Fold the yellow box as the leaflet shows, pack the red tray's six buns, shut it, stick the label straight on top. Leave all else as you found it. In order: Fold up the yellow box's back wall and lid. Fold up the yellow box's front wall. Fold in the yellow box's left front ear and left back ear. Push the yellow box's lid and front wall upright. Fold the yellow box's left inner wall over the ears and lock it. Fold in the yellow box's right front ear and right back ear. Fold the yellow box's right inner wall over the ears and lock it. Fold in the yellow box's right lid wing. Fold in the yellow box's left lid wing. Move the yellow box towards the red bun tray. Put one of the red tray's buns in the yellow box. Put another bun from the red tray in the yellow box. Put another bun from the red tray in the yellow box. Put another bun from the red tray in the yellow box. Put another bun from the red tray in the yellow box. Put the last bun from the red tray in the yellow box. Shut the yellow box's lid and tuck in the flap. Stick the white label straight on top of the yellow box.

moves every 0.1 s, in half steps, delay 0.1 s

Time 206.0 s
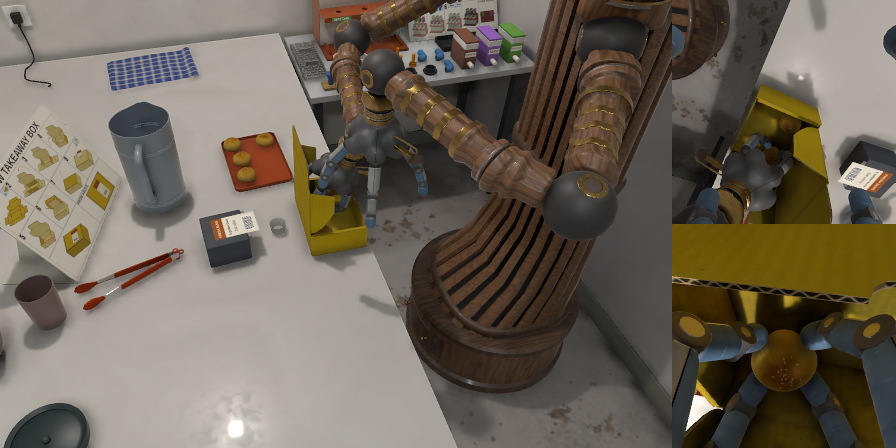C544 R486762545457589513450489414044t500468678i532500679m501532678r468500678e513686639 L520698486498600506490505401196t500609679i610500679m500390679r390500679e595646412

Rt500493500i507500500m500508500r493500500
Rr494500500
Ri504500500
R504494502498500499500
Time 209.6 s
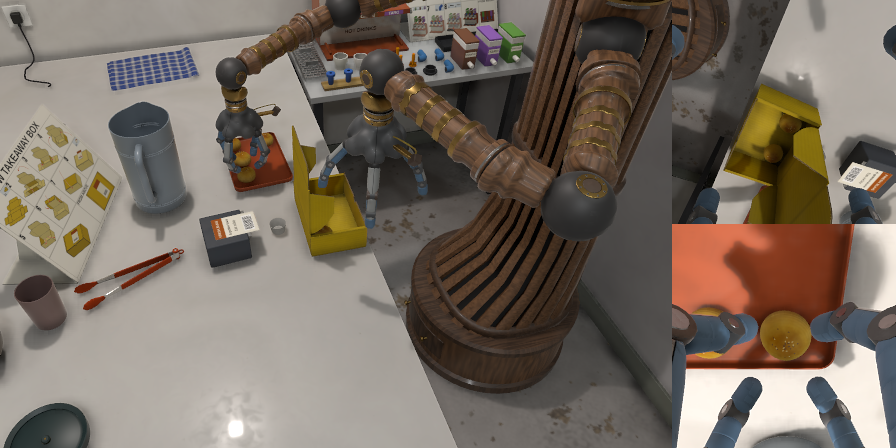C544 R432753583501600500455500411066t500457678i543500679m500543678r457500679e508669655 L520698486498600506490505401196t500609679i610500679m500390679r390500679e595646412

R502504501
R500524500499506502500t500502499i497500499m500497499r504500499
R501544498500510500500t500501500i498500500m500499500r502500500
R501546498500506500500t500501500m500498500
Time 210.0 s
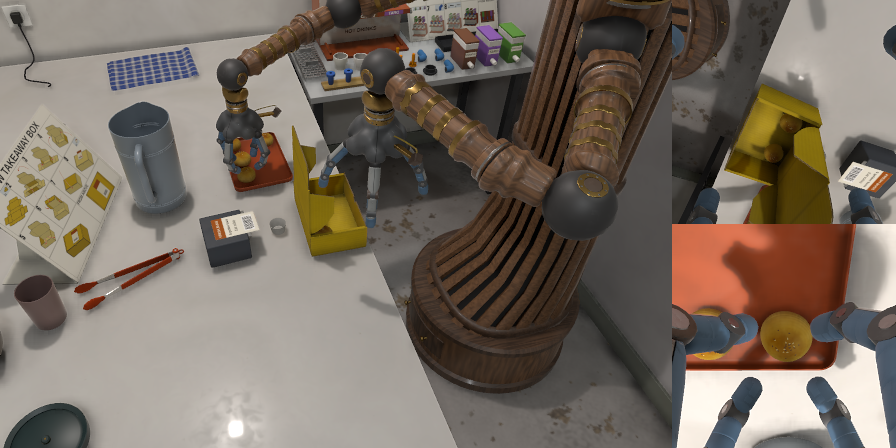C544 R432756583500600500454500411066t500457678i543500678m500543678r458500679e508671655 L520698487498600506490505401196t500609679i610500679m500390679r390500679e595646412

R503536499t500501500i498500500m500498500r502500500
R504528502t500501501i500500501m500499501r500500501
R503524504t500501499i497500499m500498499r503500499
R501514503t500502499i497500499m500498499r503500499
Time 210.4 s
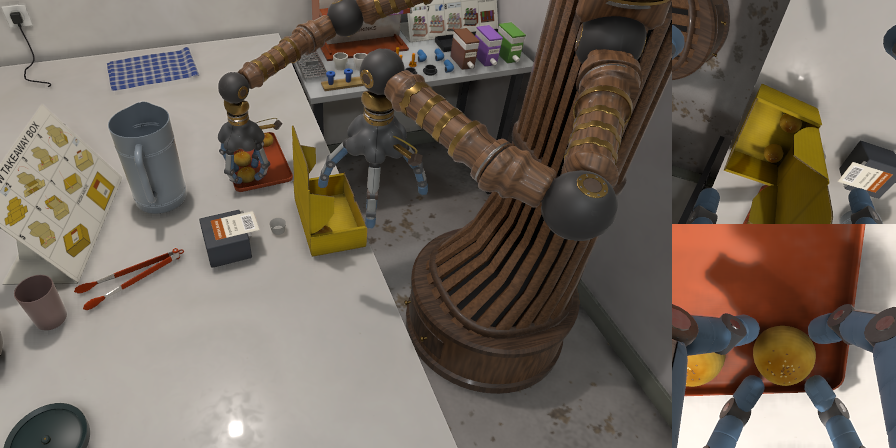C544 R432765583500600500451500413062t500459678i540500678m500541678r460500679e509675652 L520698487498600506490505401196t500609679i610500679m500390679r390500679e595646412

R502504501t500500501i500499500m499500500r499500500
Rt500500501i502500501m500501501
Ri500500501m500500501r501500501
Rt500504500i496500500m500496500r504500500
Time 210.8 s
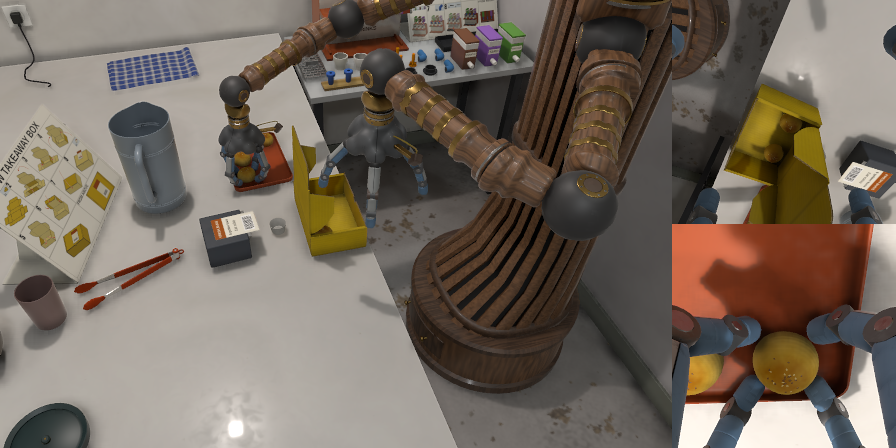C544 R432766583500600500451500413060t500460679i540500679m500540678r460500678e510676651 L520698487498600506490505401196t500609679i610500679m500390679r390500679e595646412

Rm500496500
Rt500505500i495500500m500496500r505500500
Rt500501500i499500500m500499500r501500500
Rt500502499i497500499m500497499r503500499
Rt500502499i497500499m500496499r503500499
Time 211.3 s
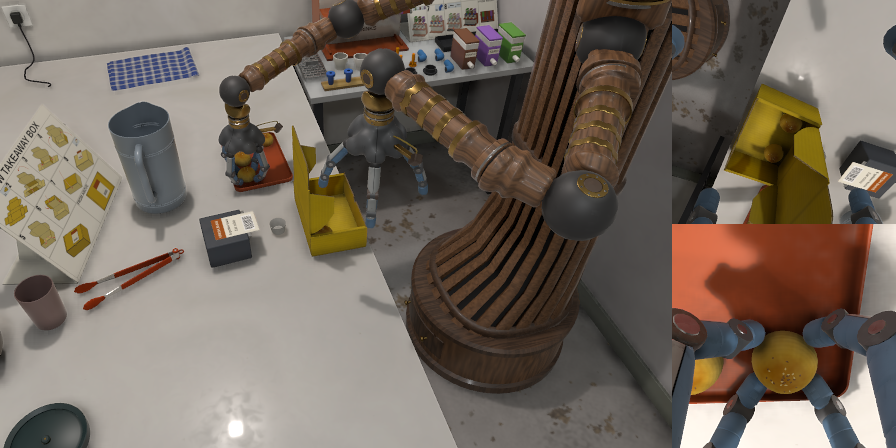C544 R432767583500600500451500413052t500465678i535500678m500536678r465500678e510676651 L520698487498600506490505401196t500609679i610500679m500390679r390500679e595646412

hold
R502496501
R502482501
R502462501e492480503
R505440503e490470513
R516428503
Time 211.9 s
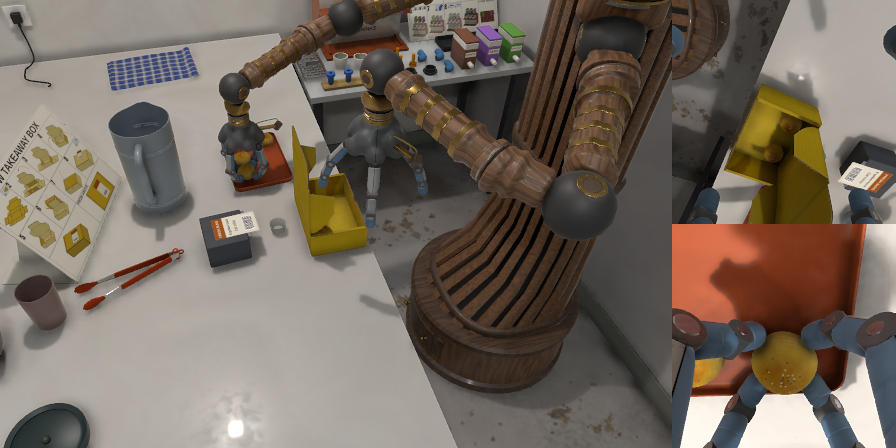C544 R432763583500600500451500413048t500466678i533500678m500534678r467500678e509674652 L520698487498600506490505401196t500609679i610500679m500390679r390500679e595646412

R549446503499502502500
R583472506
R601484510499500502500e532520564
R604486509499500502500e532518559
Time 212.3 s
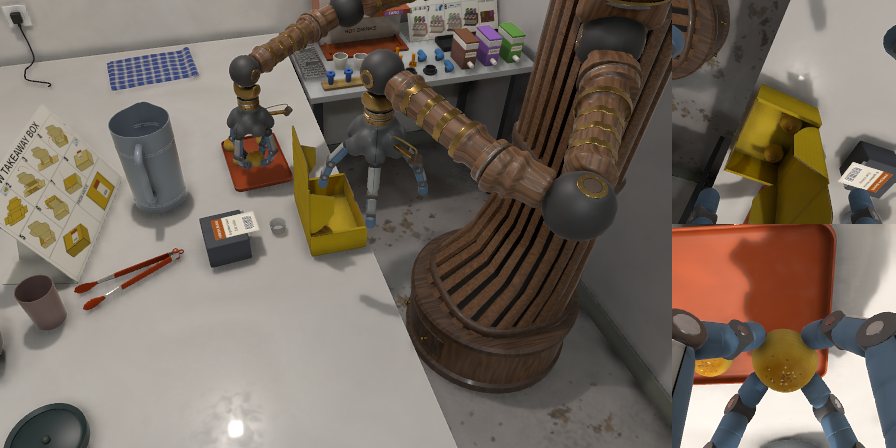C544 R442752584498600500451499413048t500466678i533500678m500534678r467500678e512673663 L520698486498600506490506401196t500609679i610500679m500390679r390500679e595646412

R602486508499502502500e533520551
R600486508e532520544
R603486507500500500500e532520540
R603488507500500500500e534522536
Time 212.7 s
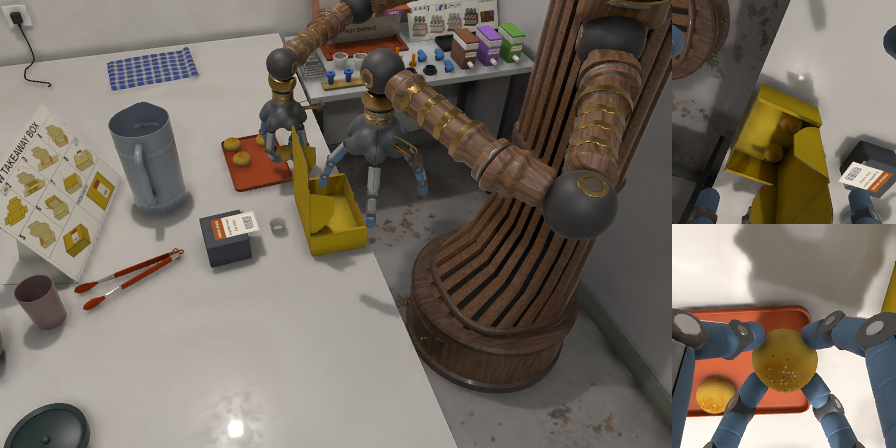C544 R464748586495600499450497414048t500466678i533500678m500533678r467500678e520677677 L520698487498600506490505401196t500609679i610500679m500390679r390500679e595646412

R602486508500502500500e533520533
R599486505500502500500i499500500e529518527
R592488488499500502500e519518511
R581490470499500502500e504518491
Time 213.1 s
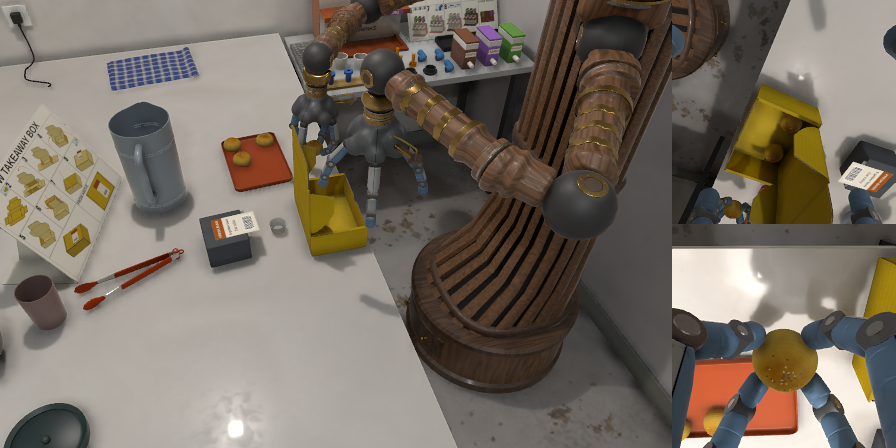C544 R486745587493600499449495414048t500466678i533500678m500533678r467500678e527681686 L520698487498600506490505401196t500609679i610500679m500390679r390500679e595646412

R566492440499502502500t500501500r501500500e486520460
R550494417498502504500e472520434
R539496408500502504500e463514419
R534496405i498500500m500499500r502500500e461510409
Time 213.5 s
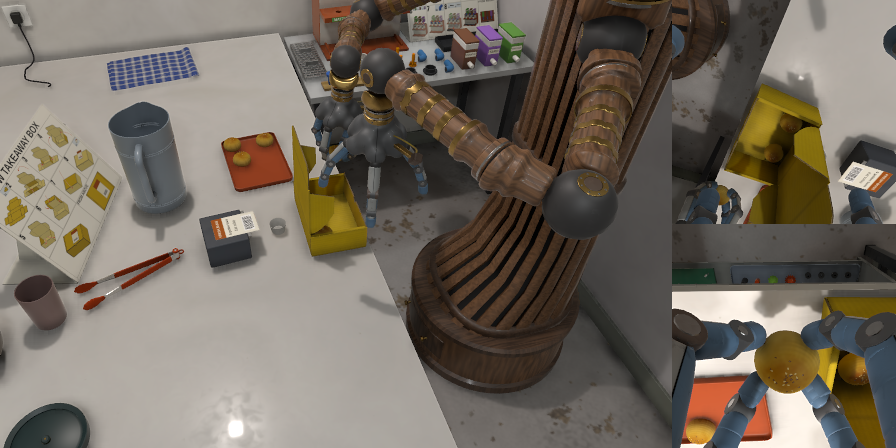C544 R501743575490599497449492415048t500466678i533500678m500533678r467500678e526685679 L520698487498600506490505401196t500609679i610500679m500390679r390500679e595646412

R526496404501500503500t500501500e461508400
R515496403503500504500m500498500e463502396
R497498408e467496405
R476502416498500504500t500502500i498500499r502500499e476492420
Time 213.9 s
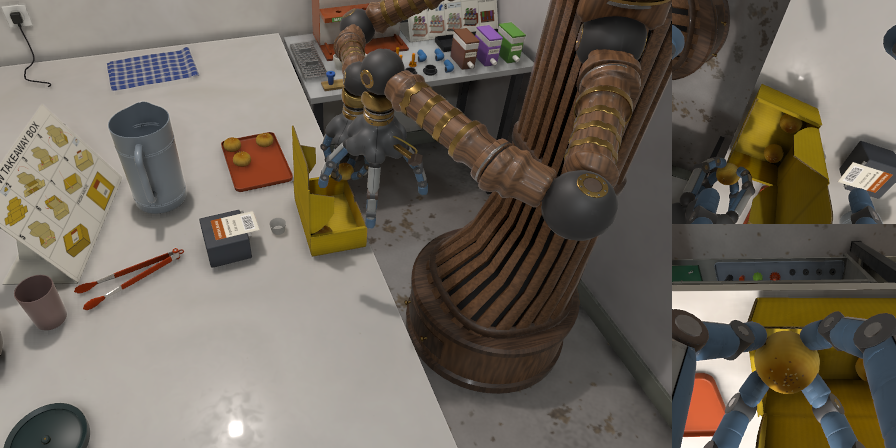C544 R506743554487599500448493415047t500467678i532500678m500533678r468500678e517687657 L520698487498600506490505401196t500609679i610500679m500390679r390500679e595646412

R454506423493498506500e482492436
R445506434491498509500t500501500i499500500r501500500e485490451
R462504462
R487500490
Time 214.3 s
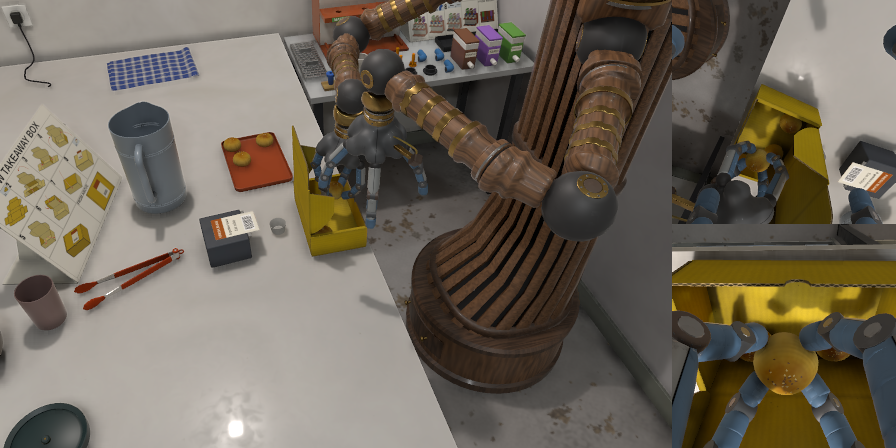C544 R498744536484599498449490415045t500468678i531500678m500532678r469500678e513685641 L520698486498600506490505401196t500609679i610500679m500390679r390500679e595646412

hold
R500498504497500501500m500500501
R498504504496500503500i501500500r500499500
R486538498495500515500
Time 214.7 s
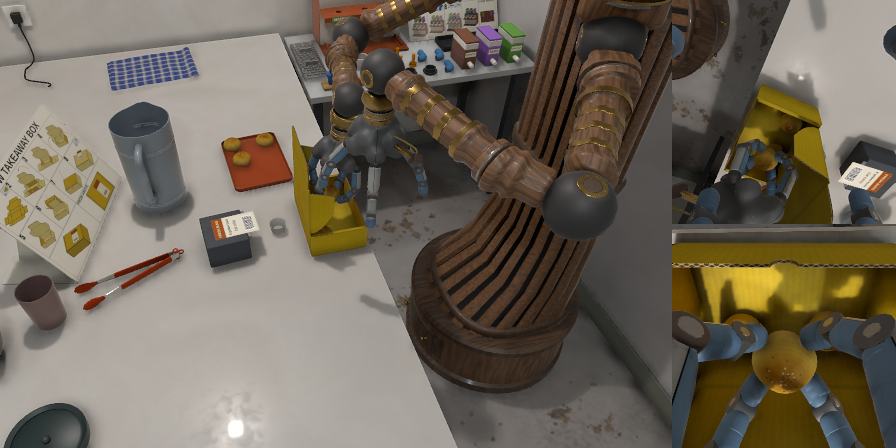C544 R496744534483598496449488415045t500468678i532500678m500533678r469500678e513685640 L520698487498600506490505401196t500609679i610500679m500390679r390500679e595646412

R473570492493500528500m500499499
R475570493493500528500i499500500e516526503
R484554497495500520500i499500500e512518503
R490544498496500514500e513516502
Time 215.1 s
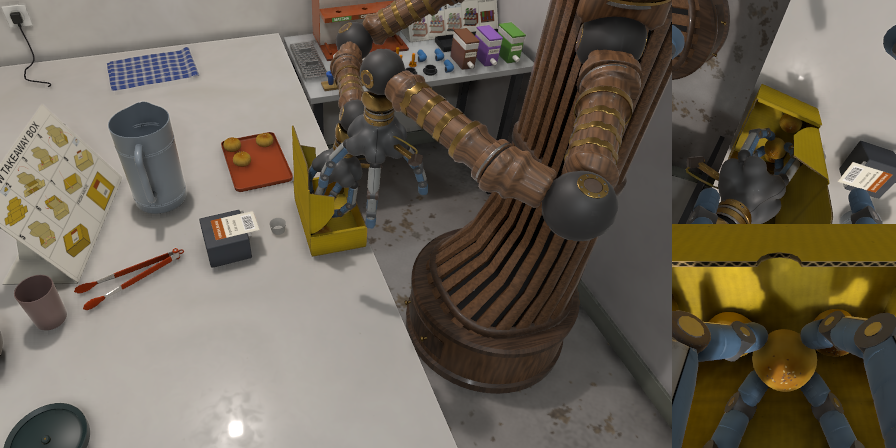C544 R491756532468595493452477416045t500468678i533500679m500533679r468500678e516689642 L520698486498600506490505401196t500609679i610500679m500390679r390500679e595646412

R492538498497500512500
R494522499498500508500t500498500i501500500m500502500r498501500
Rt500495500i505500500m500505500r494501500
R501498503t500493500i507500500m500507500r492500500
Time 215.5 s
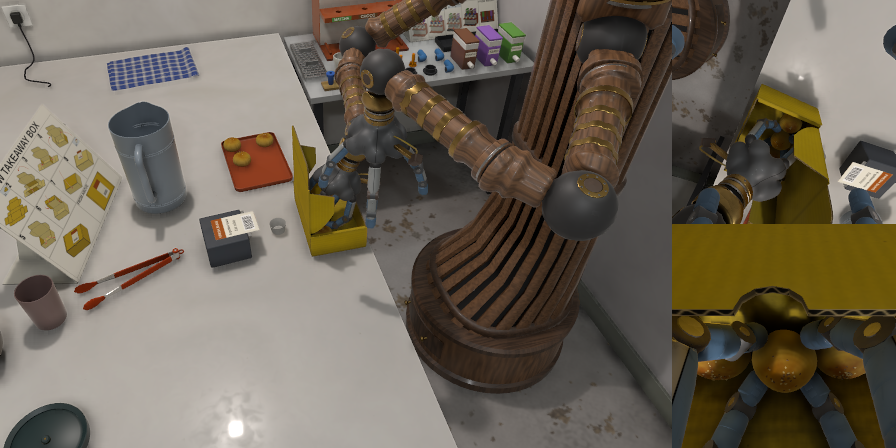C544 R488764531461592491454472416046t500467678i532500679m500533678r468500678e518692642 L520698486498600506490505401196t500609679i610500679m500390679r390500679e595646412

Ri507500500
Rt500496500
R504496502t500497501i502500500
R509478504500500496500t500497501
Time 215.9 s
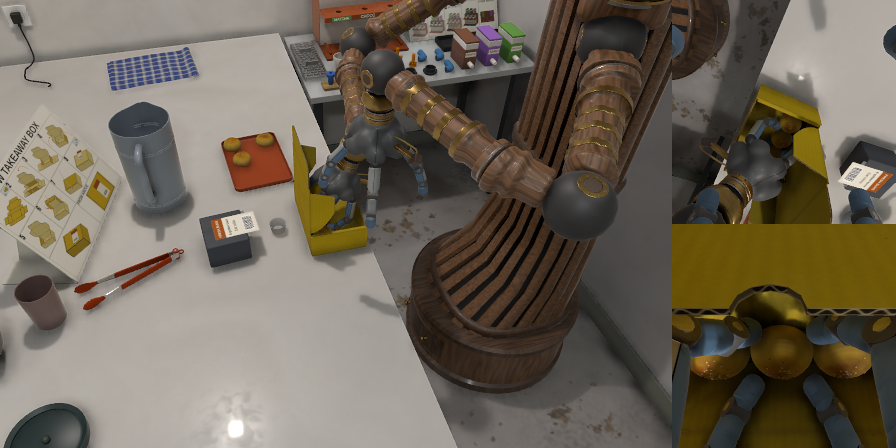C544 R488764531461591491454472416058t500461678i539500679m500539678r461500678e518692642 L520698486498600506490505401196t500609679i610500679m500390679r390500679e595646412

R514456507502500487500t500499501
R516444508503500484500
R520440509504500482500t500501500e481474493
R524434509507500477500e478470490
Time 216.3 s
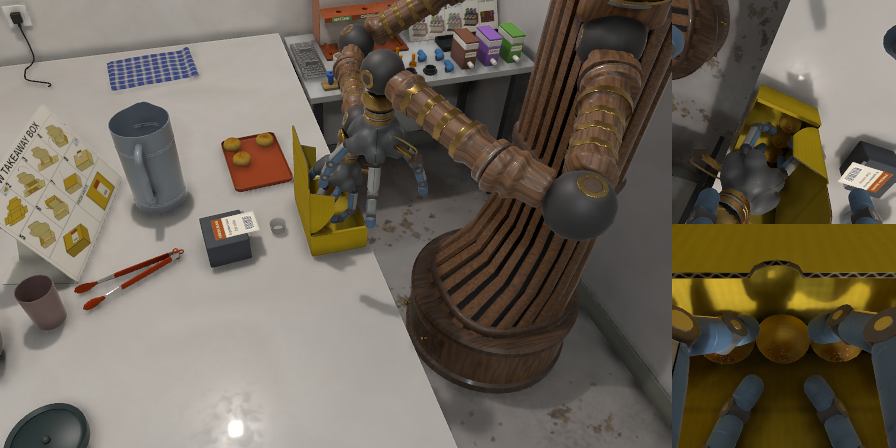C544 R491756532468594492452476416061t500459679i540500679m500540678r460500679e516690642 L520698486498600506490505401196t500609679i610500679m500390679r390500679e595645412

R531434515508500473500e483474490
R546454539508500479500e495488515
R559478568506500487500e510504545
R552490587506502492500e518512564
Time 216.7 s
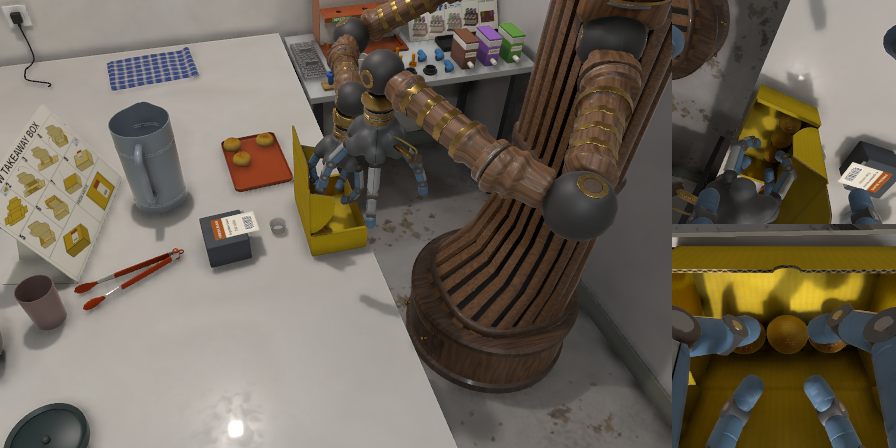C544 R499744537483599497449488415061t500460679i540500679m500540678r460500679e513685643 L520698486498600506490506401196t500609679i610500679m500390679r390500679e595646412

R533494595e523510577
R512500601500500496500e530504591
R492502605t500499500i501500500m500501500r499500500
R477504604498500495500
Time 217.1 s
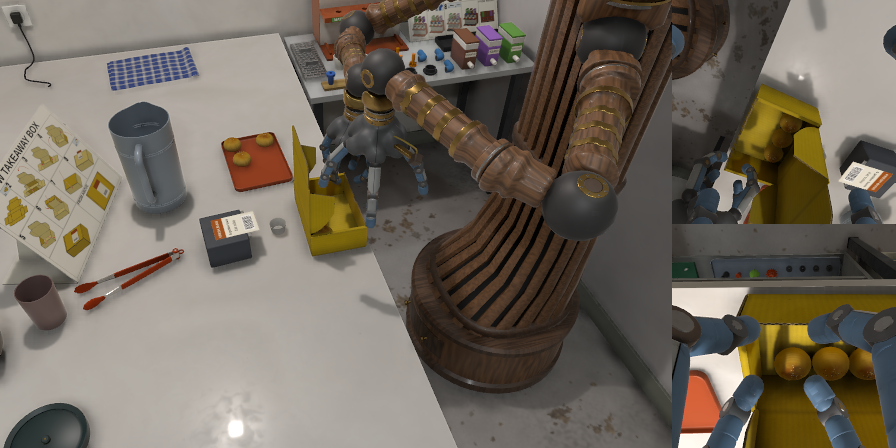C544 R506743557487599498449491415061t500460679i540500679m500540678r460500679e519687661 L520698487498600506490506401196t500609679i610500679m500390679r390500679e595646412

R469504603501500494500t500497500i503500500m500503500r497500500
R462504599501500494500t500498500e532480577
R456506594502500492500e527476568
R444508586e521478550
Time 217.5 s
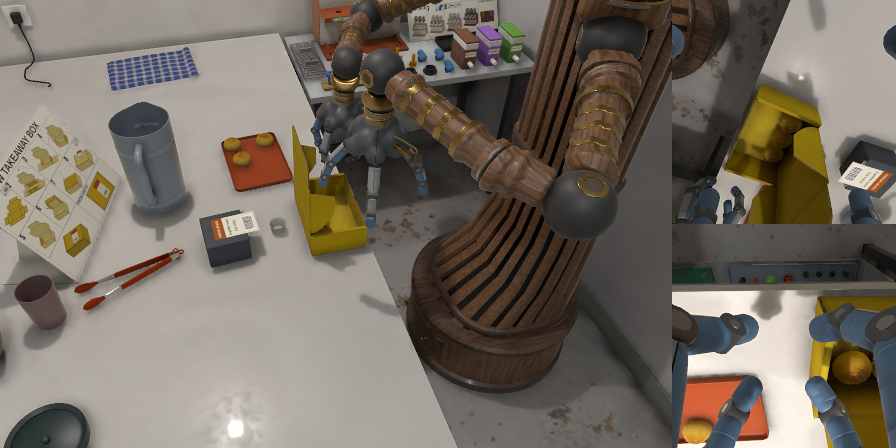C544 R499744579491600497449493415065t500457679i542500679m500542678r458500679e528685682 L520698487498600506490505401196t500609679i610500679m500390679r390500679e595646412

R431510576502502496500e512480535
R425512569502500496500
R421512569504500497500
R420510566
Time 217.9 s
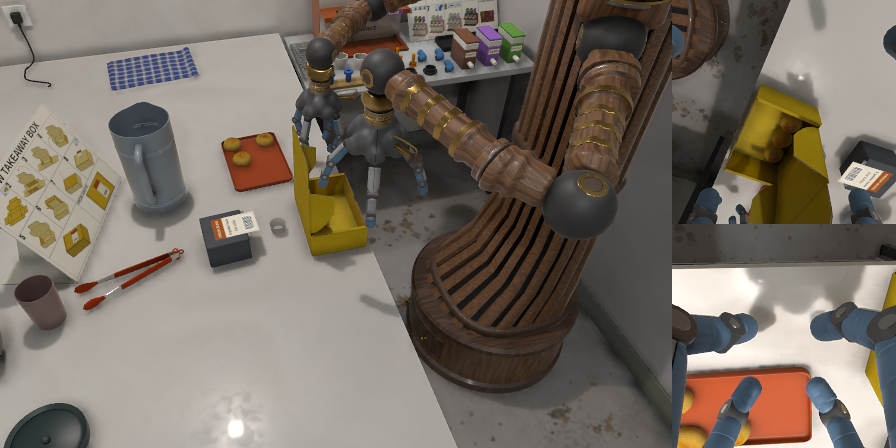C544 R484746596495600498448496415066t500457679i543500679m500543678r457500679e532681692 L520698487498600506490505401196t500609679i610500679m500390679r390500679e595646412

R421512564501500498500
R423512565501500498500e489480504
R420512566501502498500e487478500
R421512564e485480495
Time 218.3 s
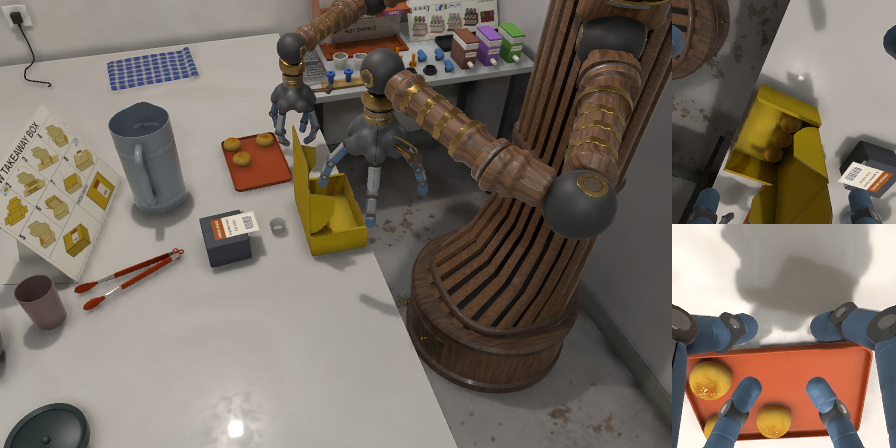C544 R466749610498600499448498414066t500457679i543500679m500543678r457500679e531677695 L520698487498600506490505401196t500609679i610500679m500390679r390500679e595646412

R421512564501500498500
R421510564
R427510561502500501500
R458506538502500501500
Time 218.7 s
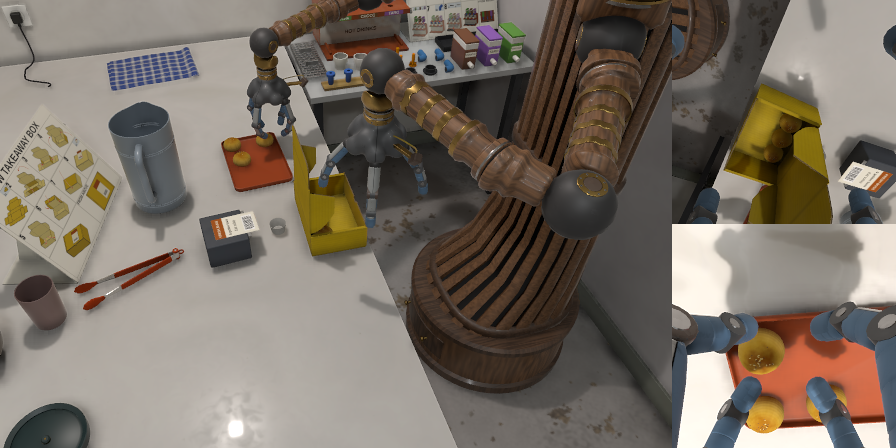C544 R448752625500600499448499415066t500457679i543500679m500543678r457500679e527673693 L520698487498600505490505401196t500609679i610500679m500390679r390500679e595646412

R489500510
hold
hold
hold
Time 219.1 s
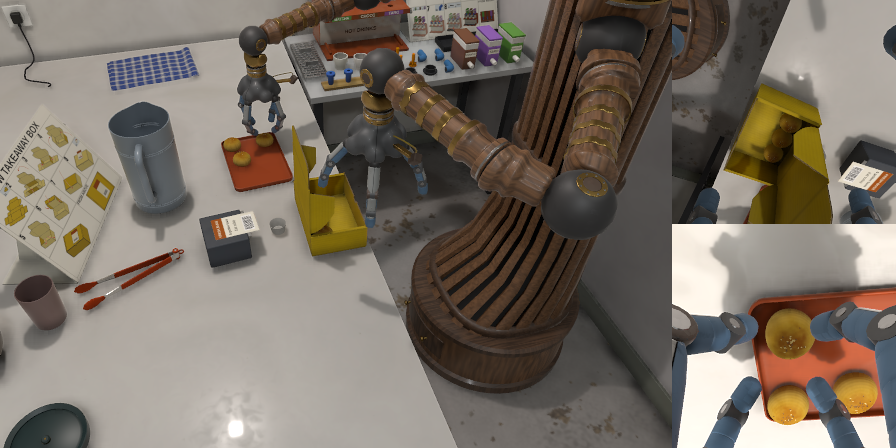C544 R442753630500600500448500415066t500457679i543500679m500543678r457500679e526672692 L520698487498600506490505401196t500609679i610500679m500390679r390500679e595646412

hold
hold
R504498497
R504498497
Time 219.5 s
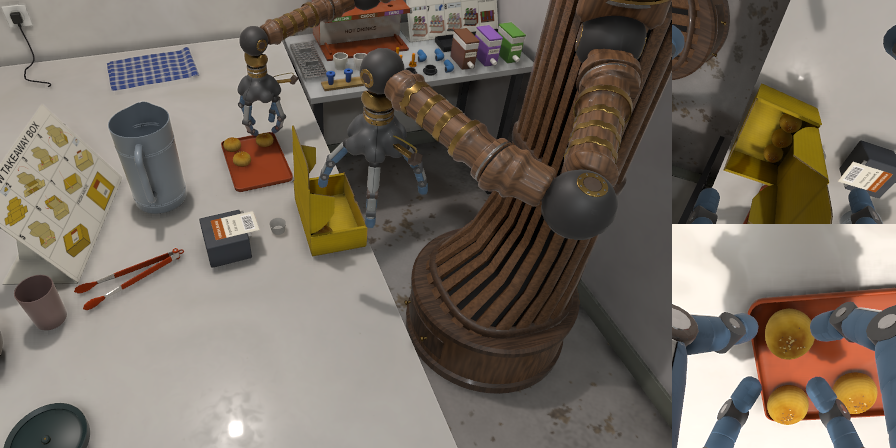C544 R442753629500600500448500415066t500457679i543500679m500543678r457500679e526672692 L520698487498600506490505401196t500609679i610500679m500390679r390500679e595646412

hold
hold
R503518495500490500500
R504536491500482500500t500502500i498500500m500498500r502500500
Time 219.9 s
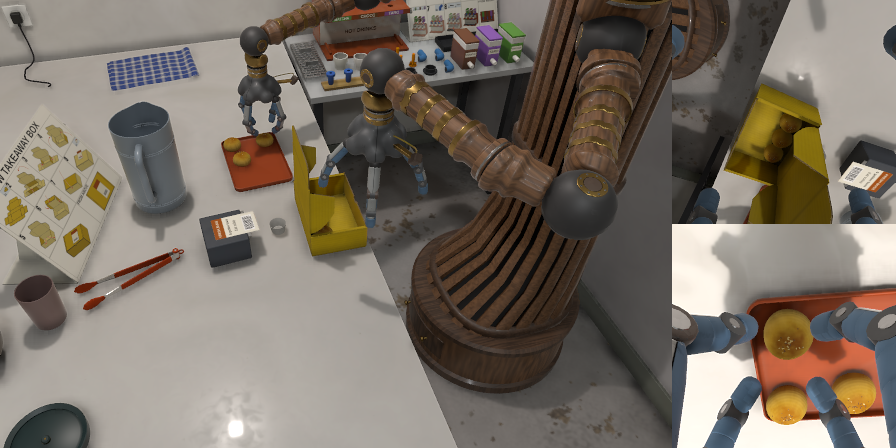C544 R442754629500600500449500414066t500457679i543500679m500543678r457500679e526672691 L520698487498600506490505401196t500609679i610500679m500390679r390500679e595646412

R504542491500488500500t500503499i497500499r503500499e493512481
R500538496t500502500i498500500m500499500r502500500e494510484
R498528495t500502499i497500499m500498499r502500499
R497516492
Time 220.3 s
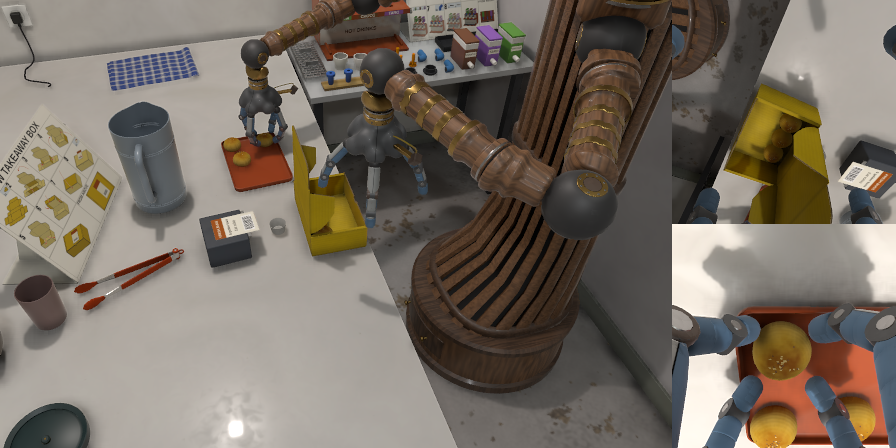C544 R442763627501600500455500411062t500460679i541500678m500541678r459500678e525675689 L520698487498600506490505401196t500609679i610500679m500390679r390500679e595646412

R497512492t500499500i500500501m500500501r500500501
R499514497t500499501i501500501m500500501
R502508501
hold
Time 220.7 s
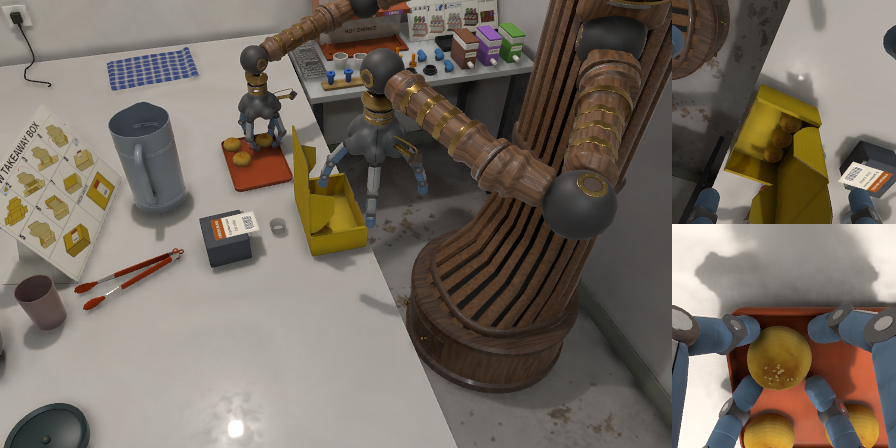C544 R441766626500600500455500411062t500459679i540500679m500541679r459500679e525677687 L520698487498600506490505401196t500609679i610500679m500390679r390500679e595646412

hold
R502500501t500503500i497500500m500497500r503500500
Rt500506500i495500500m500495500r505500500
Ri495500500r505500500
Rt500505500i495500500m500495500r505500500
